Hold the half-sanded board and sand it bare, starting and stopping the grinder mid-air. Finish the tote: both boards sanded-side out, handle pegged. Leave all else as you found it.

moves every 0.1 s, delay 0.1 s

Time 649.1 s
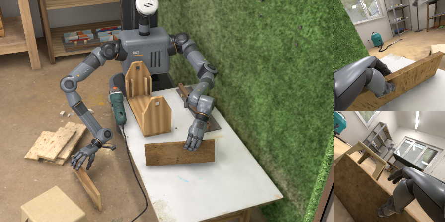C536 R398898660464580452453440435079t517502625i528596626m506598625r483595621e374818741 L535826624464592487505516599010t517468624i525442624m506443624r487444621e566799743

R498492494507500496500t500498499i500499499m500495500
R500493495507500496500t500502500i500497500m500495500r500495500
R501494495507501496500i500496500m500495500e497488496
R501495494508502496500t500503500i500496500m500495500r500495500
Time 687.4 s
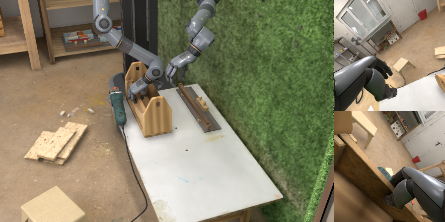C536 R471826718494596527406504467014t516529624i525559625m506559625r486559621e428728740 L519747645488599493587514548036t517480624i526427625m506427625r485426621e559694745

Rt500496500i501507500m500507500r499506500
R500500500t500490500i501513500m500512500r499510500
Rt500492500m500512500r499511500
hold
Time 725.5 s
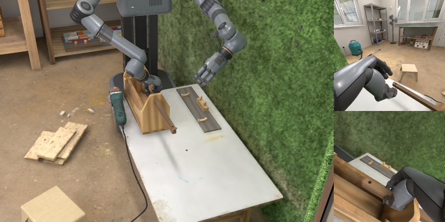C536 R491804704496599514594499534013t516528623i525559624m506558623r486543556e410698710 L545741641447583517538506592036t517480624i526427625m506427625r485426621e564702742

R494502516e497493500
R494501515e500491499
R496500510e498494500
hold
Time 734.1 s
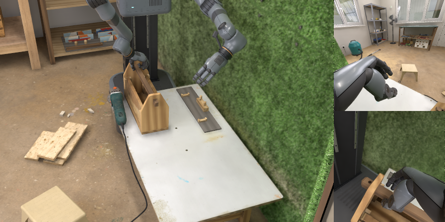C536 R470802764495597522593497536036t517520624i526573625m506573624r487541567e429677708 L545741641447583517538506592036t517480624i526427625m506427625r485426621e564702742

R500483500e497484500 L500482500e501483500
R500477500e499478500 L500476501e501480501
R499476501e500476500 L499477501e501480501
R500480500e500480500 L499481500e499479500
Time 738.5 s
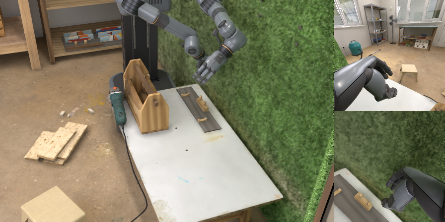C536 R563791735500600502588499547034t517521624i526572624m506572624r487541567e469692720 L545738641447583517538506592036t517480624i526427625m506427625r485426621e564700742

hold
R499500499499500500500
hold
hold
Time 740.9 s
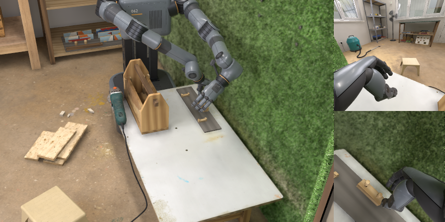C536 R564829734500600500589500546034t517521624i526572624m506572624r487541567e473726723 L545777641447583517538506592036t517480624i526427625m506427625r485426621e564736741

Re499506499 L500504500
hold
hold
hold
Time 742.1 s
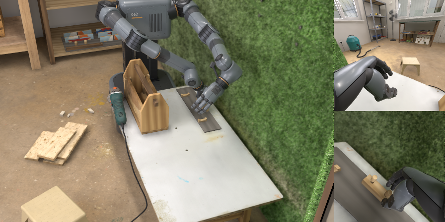C536 R564841736500600500589500546034t517521624i526572624m506572624r487541567e472740724 L545778641447583517538506592036t517480624i526427625m506427625r485426621e564740742

Rt500503500i500499500m500498500
Rt500505500i500497500m500496500
Rm500496500e498505499
Rt500505500i500497500m500496500
Rt500504500i500497500m500496500
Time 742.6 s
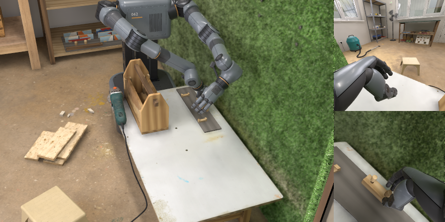C536 R564841736500600500589500546027t517525624i526569624m506569624r487541567e471740723 L545778641447583517538506592036t517480624i526427625m506427625r485426621e564740742

Rt500504500i500497500m500496500
Rt500504500i500497500m500496500
Rt500504500i500497500m500496500
Rt500504500i500497500m500496500
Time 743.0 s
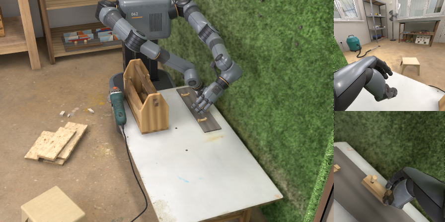C536 R564841736500600500589500546019t517530624i525566624m506564624r487541567e471741723 L545778641447583517538506592036t517480624i526427625m506427625r485426621e564740742

Rt500504500i500497500m500495500
Rt499504500i500497500m500495500
Rt499500500i500497501m500501500
Ri500497501m500501500
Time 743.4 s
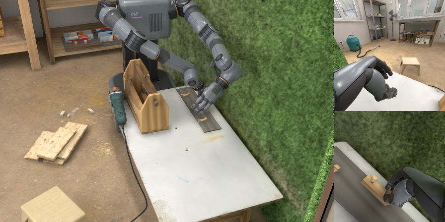C536 R564841736500600500589500546011t517533624i525563624m506560625r487541567e471741723 L545778641447583517538506592036t517480624i526427625m506427625r485426621e564740742

Ri500496500
Ri499494500
Ri499494500
Rt500502500i500498500m500499500
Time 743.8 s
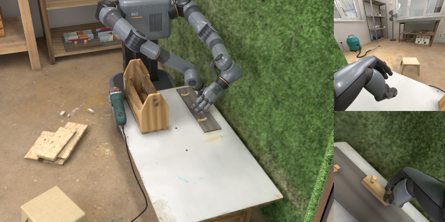C536 R564841736500600500589500546011t516532624i525559625m506561625r487541567e471741723 L545778641447583517538506592036t517480624i526427625m506427625r485426621e564740742

Rt501507498i500498498m500497498r500500499
Rt501510497m500496498r500500497
Rt501511497i500497498m500495498
Rt501511497i500496499m500494498r500500497
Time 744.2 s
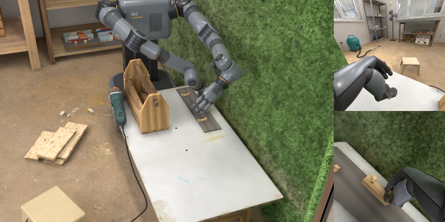C536 R564841736500600500589500546007t517534623i524556624m506561624r487541566e471741723 L545778641447583517538506592036t517480624i526427625m506427625r485426621e564740742

Rr500500497
Rm500493497r500500497
Rr500500497
Ri500496498r500500497
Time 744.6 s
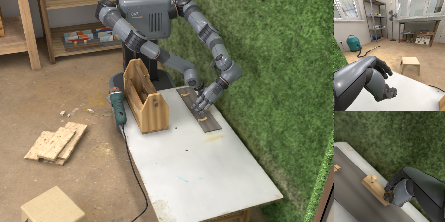C536 R564841736500600500589500546006t517536623i524556624m506561625r487541562e471741723 L545778641447583517538506592036t517480624i526427625m506427625r485426621e564740742

hold
Rt500511496i500496498m500493497r500501497
hold
Rm500492497
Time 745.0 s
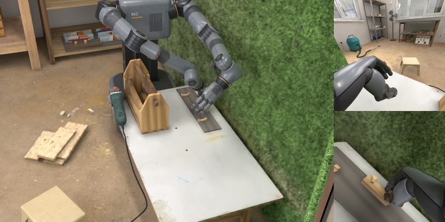C536 R564841736500600500589500546006t517536623i524556624m506561625r487541559e471741723 L545778641447583517538506592036t517480624i526427625m506427625r485426621e564740742

Rr500501499
hold
hold
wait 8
R500498500
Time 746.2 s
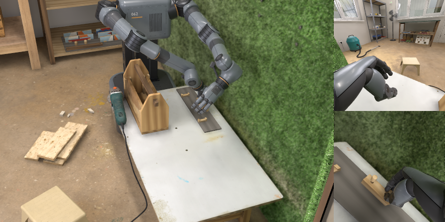C536 R564841736500600500589500546006t516536623i524555624m506561625r486542557e471741723 L545778641447583517538506592036t517480624i526427625m506427625r485426621e564740742

R500487500
R498474499
R493466495500501500500
R487464490501501500500
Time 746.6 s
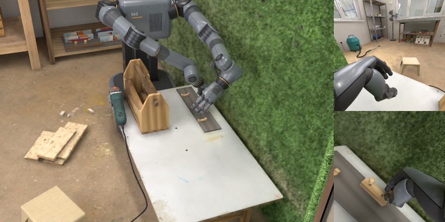C536 R563834736500600500589500546006t516536623i524555624m506561625r486542557e470736722 L545778641447583517538506592036t517480624i526427625m506427625r485426621e564740742

R478464482501502501500t501512496i500496499m500491496
R470465476502503501500t501514496m500490496
R467465473502504501500t501515495i500495498m500490495
R466465472501504501500i500495498
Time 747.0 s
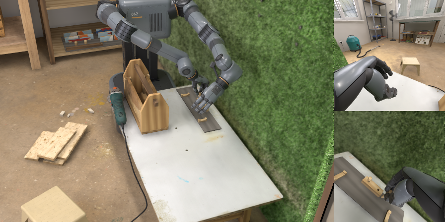C536 R553819727500600501591500542005t516536623i524555624m506561625r486542557e460723714 L545778641447583517538506592036t517480624i526427625m506427625r485426621e564740742

R466466472501504501500t501514495e460479489
R466466472501503501500e459482492
R464467471502503501500e458484495
R464469471501504501500
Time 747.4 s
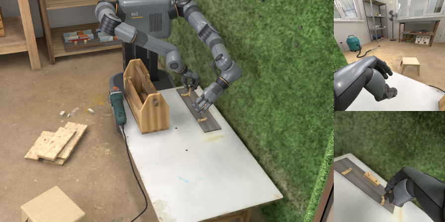C536 R539804715499600502593500537005t516536623i524555624m506561624r486542557e442713709 L545778641447583517538506592036t517480624i526427625m506427625r485426621e564740742

R465471472501504501500
R465472472500504501500
R464476471500503501500e463492504
R464477471500503500500e466492506
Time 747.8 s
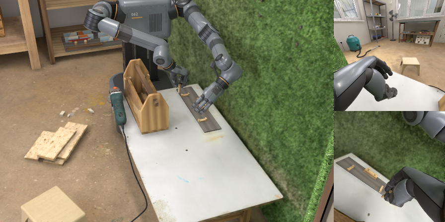C536 R523791703499600503595500532005t516536623i524555624m506561624r486542557e424707709 L545778641447583517538506592036t517480624i526427625m506427625r485426621e564740742

R464478471500504500500
R464479472499504500500
R463481471499504500500
R464483472499504500500e473496510
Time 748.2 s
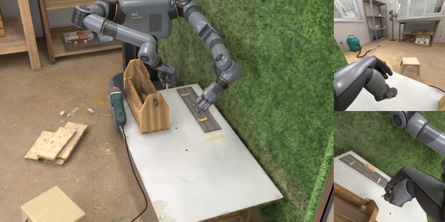C536 R508782690500600502596500527005t516536623i524555624m506561624r486542557e410705712 L545778641447583517538506592036t517480624i526427625m506427625r485426621e564740742

R470492476499503500500
R478502483499502500500
R488513491
R496518496
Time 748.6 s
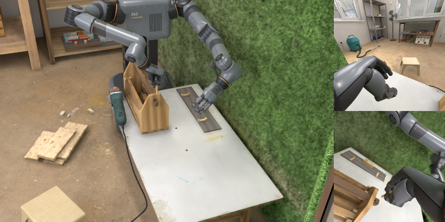C536 R496780681500600500597500522005t516536623i524555624m506561624r486542557e400705715 L545778641447583517538506592036t517480624i526427625m506427625r485426621e564740742

R500513500
R500505500
hold
hold
R501500504i500497499m500489495
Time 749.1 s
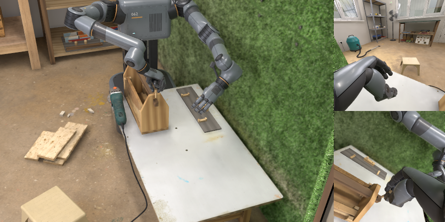C536 R496785681500600500597500523005t516536623i524555624m506561624r486542557e400708714 L545778641447583517538506592036t517480624i526427625m506427625r485426621e564740742

R500501508
R499504507
R498508504e501498500
R498510502t500509497i500499500m500492497e500500500
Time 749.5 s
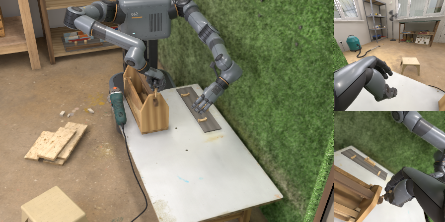C536 R496785683500600500597500523005t517536623i524555624m506561624r486542557e400707715 L545778641447583517538506592036t517480624i526427625m506427625r485426621e564740742

R499510501e501502499
R499508501e501503499
R501504500m500491496
R502502499
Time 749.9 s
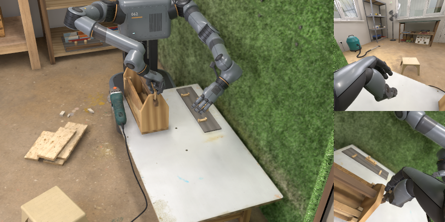C536 R495790684500600500597500523006t516536623i524556624m506561625r486542557e400708715 L545778641447583517538506592036t517480624i526427625m506427625r485426621e564740742

R502502499
R501503500
R501503500
R501503499
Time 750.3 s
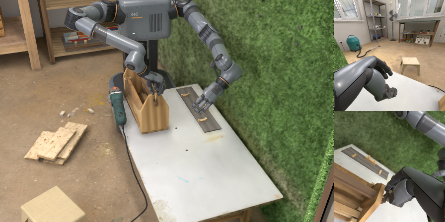C536 R496791683500600500597500523006t516536623i524556624m506561625r486542557e401708714 L545778641447583517538506592036t517480624i526427625m506427625r485426621e564740742

R501504499t500511496i500497499
R500504500t500513496i500496499m500490495
R500504500t501514495m500489495
R500505499
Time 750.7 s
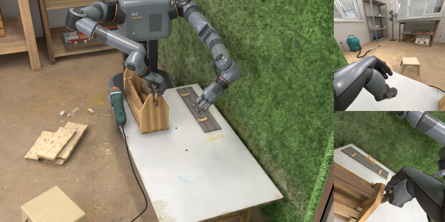C536 R496791683500600500597500523005t516536623i524556624m506561625r486542557e401709714 L545778641447583517538506592036t517480624i526427625m506427625r485426621e564740742

R500506499
hold
R499504500
hold
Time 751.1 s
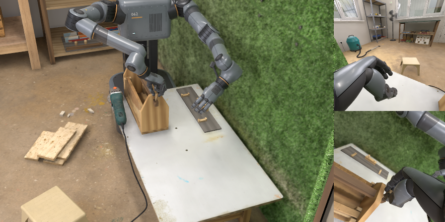C536 R496792683500600500597500523005t516537623i524555624m506561624r486542557e402710714 L545778641447583517538506592036t517480624i526427625m506427625r485426621e564740742

hold
R499504501
R498504502
R498503503
R498504503
hold
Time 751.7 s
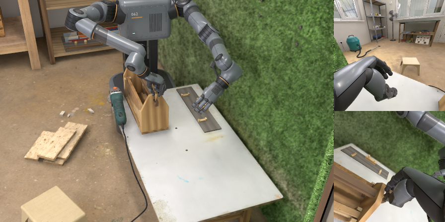C536 R496792683500600500597500522005t516537623i524555624m506561624r486542557e401709714 L545778641447583517538506592036t517480624i526427625m506427625r485426621e564740742

R499505502
R499505501
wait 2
R499506501t501515495i500495498m500488494
R498507502t501516494
R498508502
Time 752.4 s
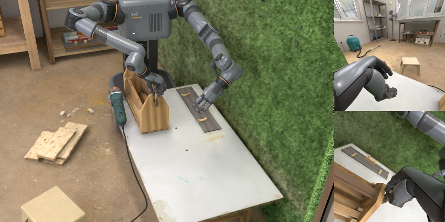C536 R496792684501600500597499522005t516536623i524555624m506561624r486542557e401709714 L545778641447583517538506592036t517480624i526427625m506427625r485426621e564740742

hold
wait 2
R497507503
R497506503
R497505503
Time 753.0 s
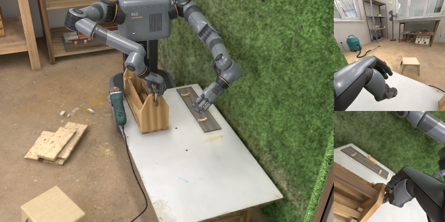C536 R496792684501600500597499522004t516537623i524555624m506561624r486542557e401709714 L545778641447583517538506592036t517480624i526427625m506427625r485426621e564740742

hold
hold
R499504502
R499503501
R500502501
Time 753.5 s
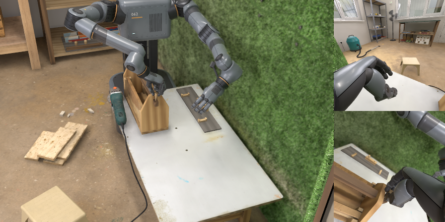C536 R496792684501600499597499522004t516537622i524555624m506561624r486542557e400709714 L545778641447583517538506592036t517480624i526427625m506427625r485426621e564740742

R500501500t502512496i500497499m500490496
R500501500t500504499i500499500m500496499
Rt500499500i500501500m500501500
Ri500501500m500501500
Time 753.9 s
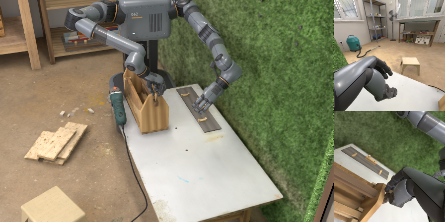C536 R496792684500600500597500522005t516536623i524555624m506561624r486542557e401709714 L545778641447583517538506592036t517480624i526427625m506427625r485426621e564740742

R500501500t500498500i500502500m500502500
Rt500498500i500503500m500502500
Rt500496500i500505500m500503499
Rt500496500
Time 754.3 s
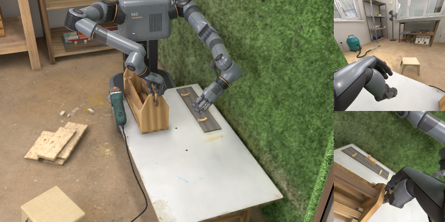C536 R496792684500600500597500522010t516535623i524557624m506565625r486542557e401709714 L545778641447583517538506592036t517480624i526427625m506427625r485426621e564740742

Rt499495500i500504500m500501500
Rm500498500
hold
hold
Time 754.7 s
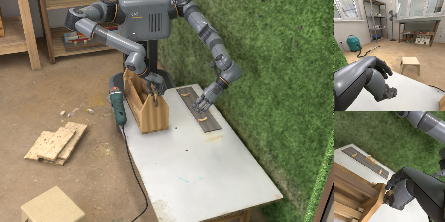C536 R496792684500600500597500522016t515531622i525561624m506565624r486542557e401709714 L545778641447583517538506592036t517480624i526427625m506427625r485426621e564740742

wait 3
Ri500500501
hold
R500498500t500500501i500499500
R500497500t500501500
R500497500t500502500
hold
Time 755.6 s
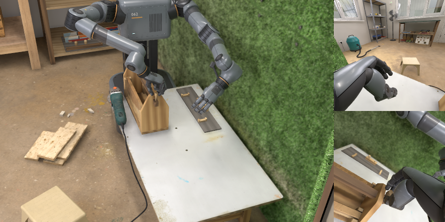C536 R496792684500600500597500523016t515530623i525560624m506564624r486542557e401709714 L545778641447583517538506592036t517480624i526427625m506427625r485426621e564740742

hold
hold
R500494500t501495500i501508500m500504500r500499504
R500489500t501494501i501508501r500498506
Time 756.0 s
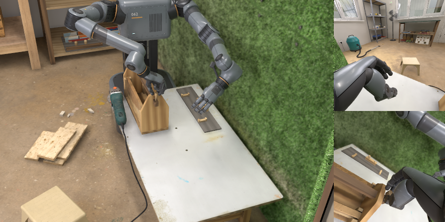C536 R496791684500600500597500523014t515531623i525560624m506564624r486542557e401709714 L545778641447583517538506592036t517480624i526427625m506427625r485426621e564740742

R497488497i501507501m500504501r500498507
R494490494500501500500t501497501r500499505
R492494490r500500504
R491497489i500501500e498499501
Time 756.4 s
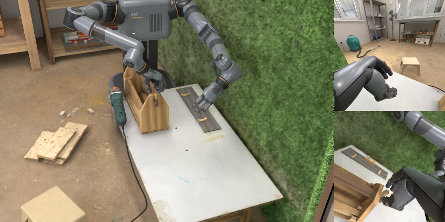C536 R494787682500600500598500522026t516525624i525568625m506569625r487540564e399708715 L545778641447583517538506592036t517480624i526427625m506427625r485426621e564740742

R493502492
R497505496r500500501
R499507500
R500508500
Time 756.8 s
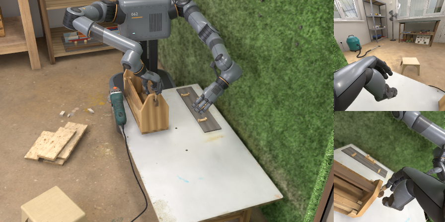C536 R492787679500600500598500522027t517525624i525569625m506569625r487540566e398708715 L545778641447583517538506592036t517480624i526427625m506427625r485426621e564740742

R500510501
R499513501
R499514500i500502501
R498515500
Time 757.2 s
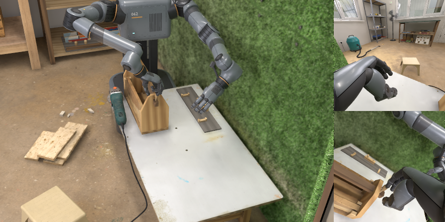C536 R493789679501600500598499522027t517525624i525568624m506569625r487540567e399710715 L545778641447583517538506592036t517480624i526427625m506427625r485426621e564740742

R498515500
R498517500
R498517500i500503501
R498517500i500504501
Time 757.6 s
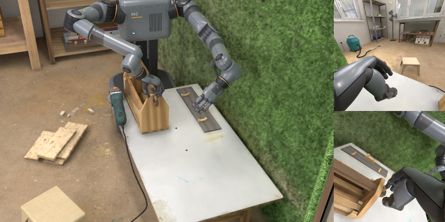C536 R493792679501600500598498522026t517525624i525566624m506569625r487540567e399711714 L545778641447583517538506592036t517480624i526427625m506427625r485426621e564740742

R499516500i500505501
R499515500i501506501
R498514500
Ri501508502
